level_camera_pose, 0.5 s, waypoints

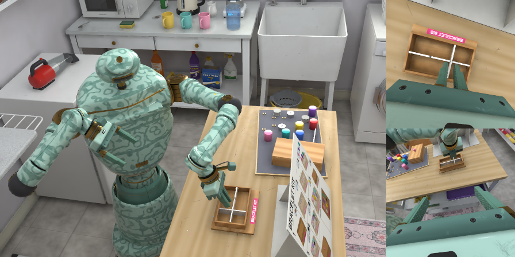R -309 912 1082, 77 62 -15, -21 3 -98, 110. L 31 1081 973, 41 91 -10, -21 -1 -98, 14. Base. Camera 2013, -5 61 79, 100 8 0
R423728521577562485479503402110 L508770493541591490479499402014 B500500500

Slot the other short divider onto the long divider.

L525759510545589502506499400033
